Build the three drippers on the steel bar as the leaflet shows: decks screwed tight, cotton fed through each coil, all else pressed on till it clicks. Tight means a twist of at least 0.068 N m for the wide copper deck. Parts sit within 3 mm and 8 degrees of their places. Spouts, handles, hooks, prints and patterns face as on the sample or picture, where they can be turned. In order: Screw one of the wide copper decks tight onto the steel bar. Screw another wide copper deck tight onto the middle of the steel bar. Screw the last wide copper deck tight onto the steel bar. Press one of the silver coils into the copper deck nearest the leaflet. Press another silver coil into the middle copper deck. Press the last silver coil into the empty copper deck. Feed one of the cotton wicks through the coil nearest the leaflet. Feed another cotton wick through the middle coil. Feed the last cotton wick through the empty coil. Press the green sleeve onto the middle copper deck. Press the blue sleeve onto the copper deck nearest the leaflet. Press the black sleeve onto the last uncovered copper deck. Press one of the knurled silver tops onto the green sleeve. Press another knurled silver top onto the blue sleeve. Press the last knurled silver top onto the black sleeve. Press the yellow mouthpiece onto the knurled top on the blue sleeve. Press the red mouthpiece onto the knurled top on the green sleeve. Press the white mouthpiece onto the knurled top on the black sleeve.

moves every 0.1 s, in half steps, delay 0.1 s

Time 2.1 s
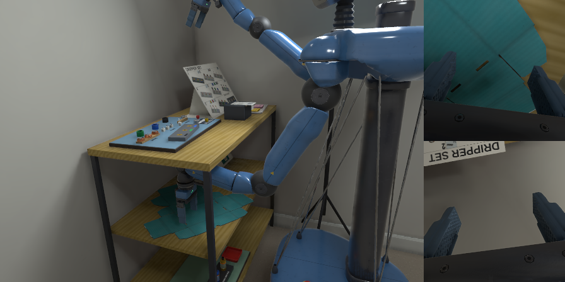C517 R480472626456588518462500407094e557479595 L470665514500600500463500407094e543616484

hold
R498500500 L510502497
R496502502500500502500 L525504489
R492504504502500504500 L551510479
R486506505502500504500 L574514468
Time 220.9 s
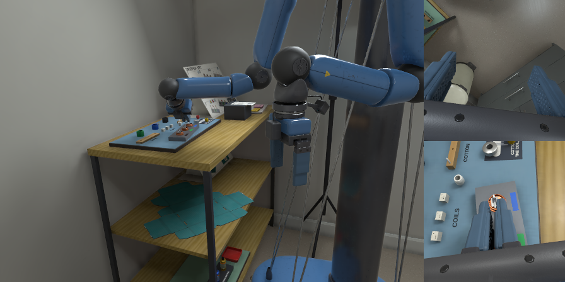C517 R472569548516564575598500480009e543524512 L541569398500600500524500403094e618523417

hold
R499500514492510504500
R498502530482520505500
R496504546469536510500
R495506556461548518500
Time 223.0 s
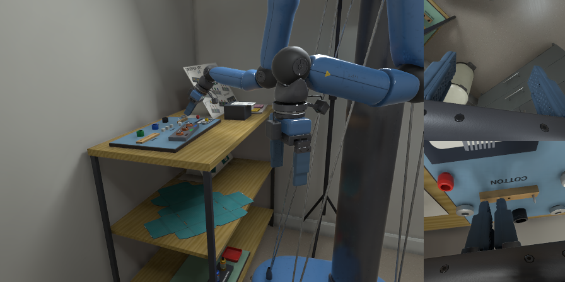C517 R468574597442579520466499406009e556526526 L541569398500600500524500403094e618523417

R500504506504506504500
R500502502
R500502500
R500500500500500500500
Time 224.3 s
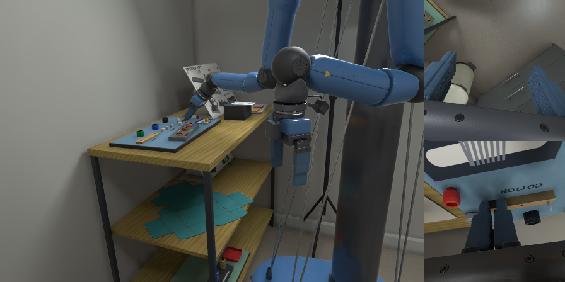C517 R468578598440577524462500407009e556526525 L541569398500600500524500403094e618523417

hold
hold
hold
hold
hold
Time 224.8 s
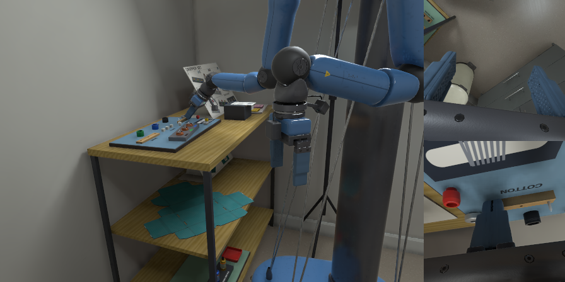C517 R467578598440577524463500407001e556526525 L541569398500600500524500403094e618523417

R500484500
R500470494500498498500
R500466468495482486500
R499470442492464470500
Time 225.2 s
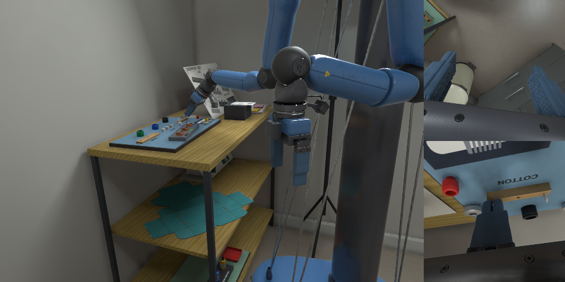C517 R468573595443580519468500405001e556526525 L541569398500600500524500403094e618523417

R500478426492452458500
R500488420493446450500
R500492420497442448500
R500492424503440446500
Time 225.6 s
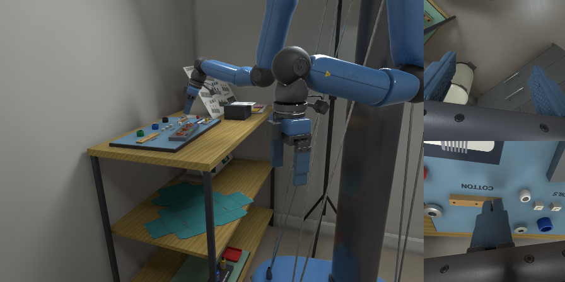C517 R468570579470596499507501400001e547524530 L541569398500600500524500403094e618523417

R502492426509440446500
R502490428515440449500
R502492430521442451500
R500492432524442453500
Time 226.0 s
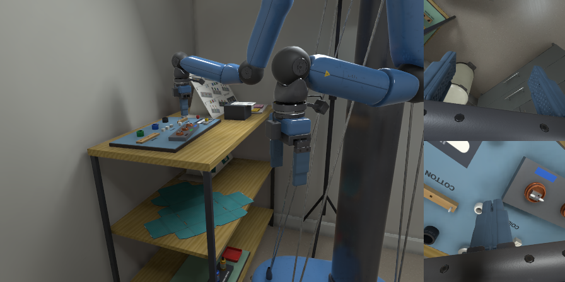C517 R468568565504600504545501411001e538522529 L541569398500600500524500403094e618523417

R500492430530442458500
R500492428536442462500
R502492426540442466500
R502492424542444470500
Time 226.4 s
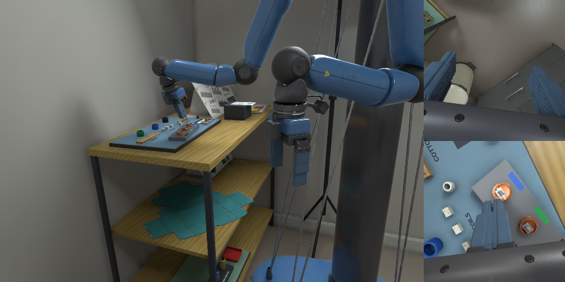C517 R468566547527587541583501445001e532521517 L541569398500600500524500403094e618523417

R502502426541448478500
R502512432537454484500
R502524452529466489500
R499530476520476495500
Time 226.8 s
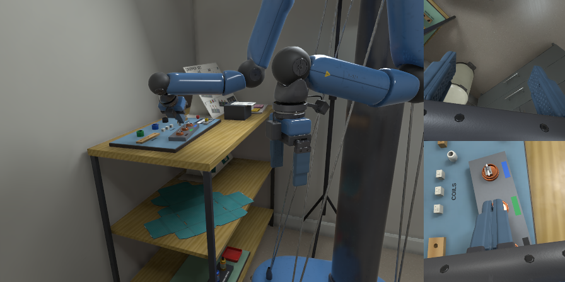C517 R469569533518568571597500476001e536522508 L541569398500600500524500403094e618523417

R498524492510488499500
R500512498
hold
hold
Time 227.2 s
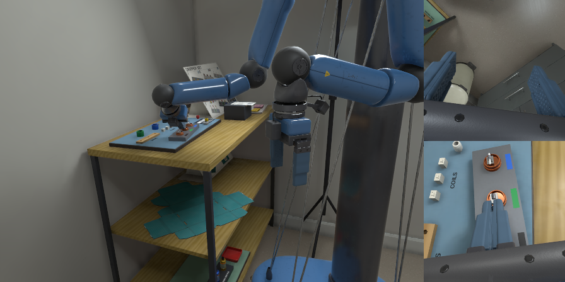C517 R469572532514564575598500481001e537522507 L541569398500600500524500403094e618523417

hold
R502500504
R502500508
R502500508
R502500506
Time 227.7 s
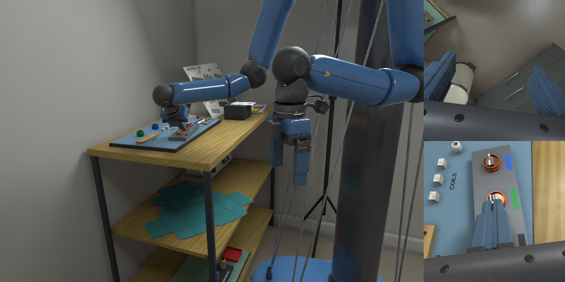C517 R469572533514564575598500481001e537522508 L541569398500600500524500403094e618523417

R502500508
R503498510
hold
hold
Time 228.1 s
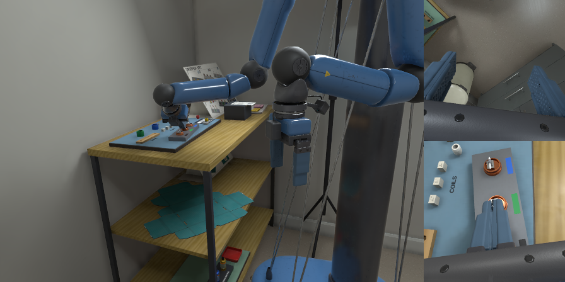C517 R470572534514564575598500481001e538523508 L541569398500600500524500403094e618523417

hold
R502500508
R503500514
R503500512
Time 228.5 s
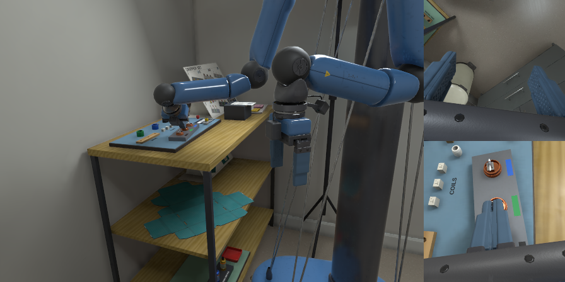C517 R470572536514564575598500481001e539523509 L541569398500600500524500403094e618523417

R502500508
R502500506
hold
hold
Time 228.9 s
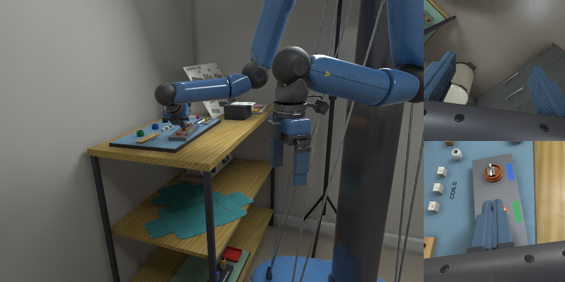C517 R470572537514565575598501481001e539523509 L541569398500600500524500403094e618523417

R502500504500500498510
R502500504500500498508
hold
hold
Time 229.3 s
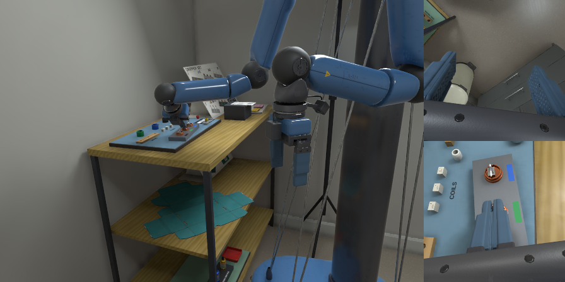C517 R470572537514565575598500481004e539523509 L541569398500600500524500403094e618523417

hold
hold
R498498496
R497496490
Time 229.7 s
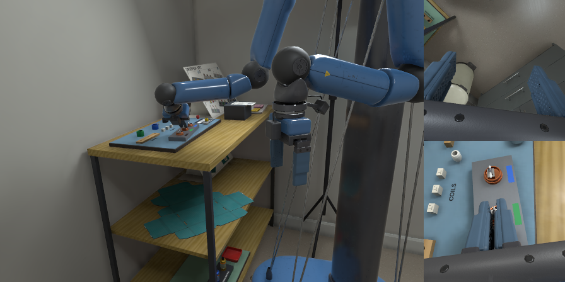C517 R470572538515564575598500481009e539523509 L541569398500600500524500403094e618523417

R497494484
R497490482
R497486482
R497486484
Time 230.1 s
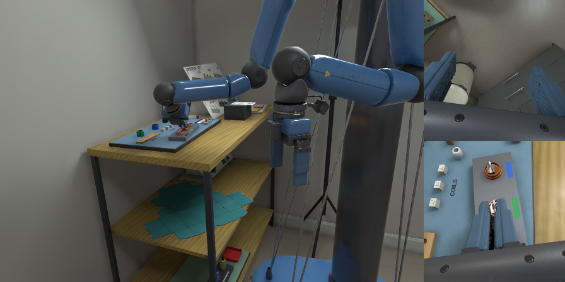C517 R470570534514564575598500481009e538522508 L541569398500600500524500403094e618523417

R497492488
R498496494
hold
hold
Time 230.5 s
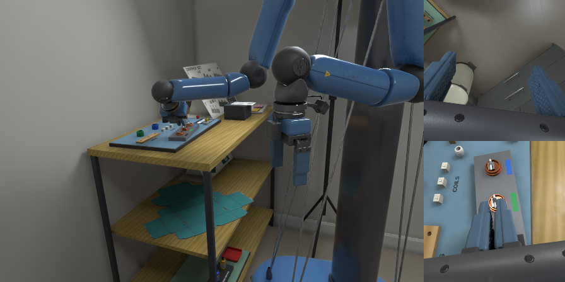C517 R469569532514564575598500481009e537522508 L541569398500600500524500403094e618523417

hold
R499502514492508504500
R496502530482520505500
R494504546469536510500
R491506558461550516500
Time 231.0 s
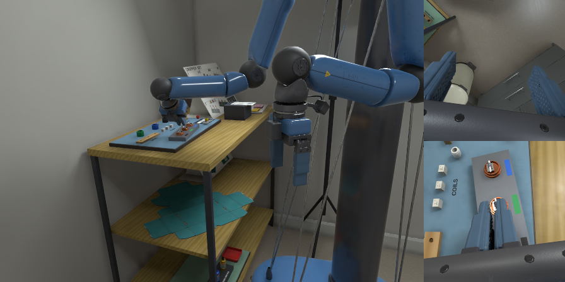C517 R469569536520572567596500471009e534521511 L541569398500600500524500403094e618523417

R491506560457554522500
R491504556458556528500
R493504552460558534500
R493502550464556538500
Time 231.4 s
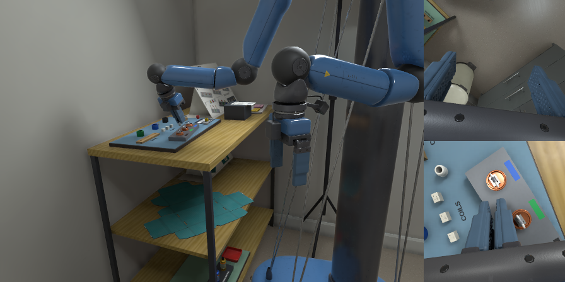C517 R466571548527590534579500438009e530520519 L541569398500600500524500403094e618523417

R496502548470556540500
R496504548474556543500
R494504548480556547500
R492504548485558549500
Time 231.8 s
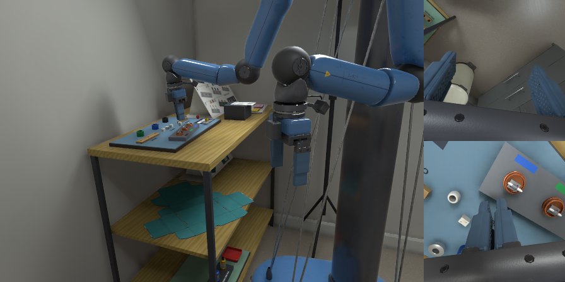C517 R465571560500600500540500408009e539522528 L541569398500600500524500403094e618523417

R494504548489556550500
R493504550495556550500
R493504554501556550500
R493506554506552546500
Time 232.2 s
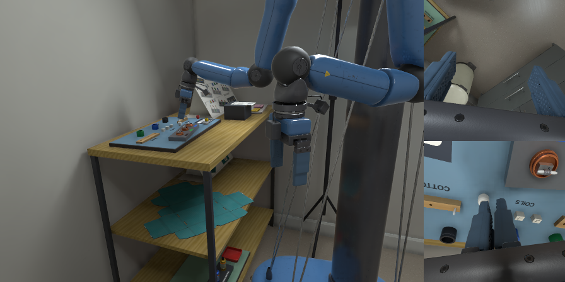C517 R463572571463593501496500400009e552525524 L541569398500600500524500403094e618523417

R494508548508542538500
R494508540510534531500
R495508528509522520500
R497508516505512510500
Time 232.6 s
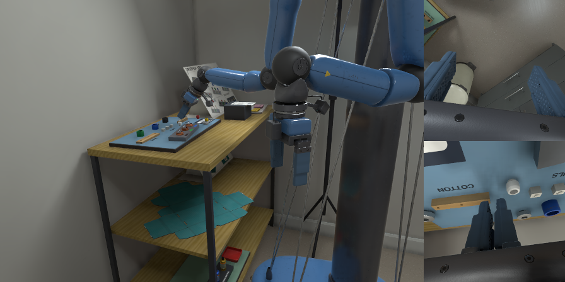C517 R461574581442579520466500406009e559526520 L541569398500600500524500403094e618523417

R500504508502506504500
R500502504502502502500
hold
R500500500500500500500
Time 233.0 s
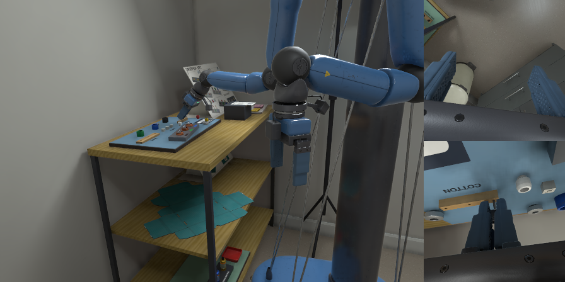C517 R461575583440577524463500407009e559527520 L541569398500600500524500403094e618523417

hold
hold
R498508500
R498516500
R500516498
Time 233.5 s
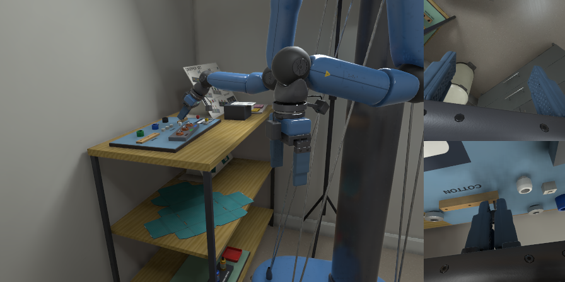C517 R461575583440577524463500407009e559527520 L541569398500600500524500403094e618523417

R500510498
R500506500
hold
hold
